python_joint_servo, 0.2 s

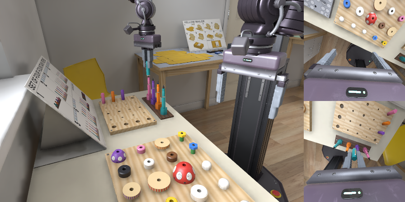R joints 41 77 -74 121 -66 -25 124, 308 -309 925, 1 0 -100, 4 -100 0, 14. L joints -4 -6 -4 106 -26 -104 29, 420 143 928, 0 0 -100, 0 -100 0, 110. Torso joints 875. Camera 856 304 1133, -61 -67 -42, -73 69 -3
right.servo_j([0.718, 1.348, -1.292, 2.108, -1.146, -0.430, 2.166])
right.gripper.move(0.014)
left.servo_j([-0.062, -0.103, -0.068, 1.845, -0.462, -1.814, 0.511])
left.gripper.move(0.110)
torso.move(0.875)

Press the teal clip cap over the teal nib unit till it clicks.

right.servo_j([0.803, 1.203, -1.331, 2.164, -1.288, -0.487, 2.382])
right.gripper.move(0.000)
left.servo_j([-0.062, -0.104, -0.067, 1.847, -0.462, -1.816, 0.511])
